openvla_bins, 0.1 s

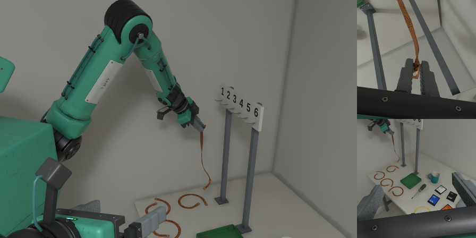R -82 140 482, 44 -5 90, 90 -4 -44, 110. L 86 31 1263, 58 60 55, 10 -73 68, 12. Camera 1708, 1 -92 -39

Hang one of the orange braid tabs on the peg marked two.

128 128 128 128 128 128 255 132 113 120 122 122 116 0
